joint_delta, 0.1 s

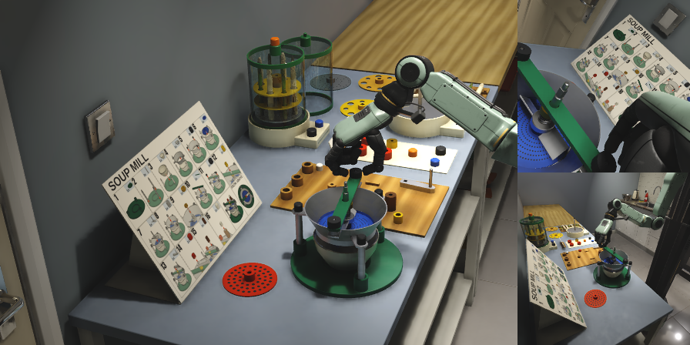R joints 8 5 111 24 -85 -36, 567 37 167, 2 2 -100, 83 55 3, 16, tips 22 32 129, 23 81 130, 8 52 89, -13 48 80. Torso joints 826. Base. Camera -66 1457 1059, 46 -74 -49, -87 -50 -6

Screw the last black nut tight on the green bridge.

R526547441589423335499t500500500i501499501m500500499r500500499 B500500500
